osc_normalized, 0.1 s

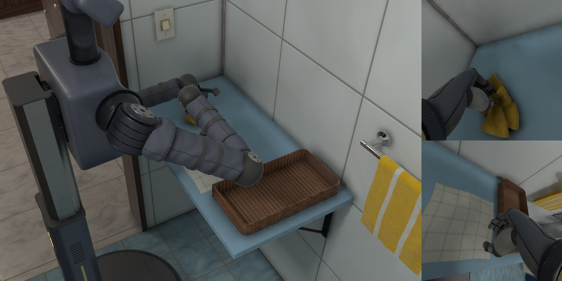R 398 -59 116, -18 3 -98, 88 -45 -17, 34, tips 15 23 124, 21 71 125, 4 71 125, -12 71 121, -27 74 109. L 539 242 22, 1 1 -100, -76 -64 -2, 4, tips 15 -32 125, 21 -52 126, 3 -51 127, -13 -47 121, -28 -49 110. Base. Camera -235 -1061 1152, 40 65 -65, 85 -53 0

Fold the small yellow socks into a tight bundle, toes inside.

[0.000, 0.000, 0.000, 0.000, 0.000, 0.000, 0.29, 0.000, 0.000, 0.000, 0.000, 0.000, 0.000, 0.000, 0.000, 0.000, 0.000, 0.000, 0.000, 0.000, 0.000, 0.000, 0.001, 0.000, 0.075, 0.000, 0.000, 0.000, 1.00, -0.001, -0.006, 0.000, 0.000, 0.000, 0.000, 0.000, 0.000, 0.000, 0.000, 0.000, 0.000, 0.000, 0.000, 0.000, 0.000, 0.000, 0.000]
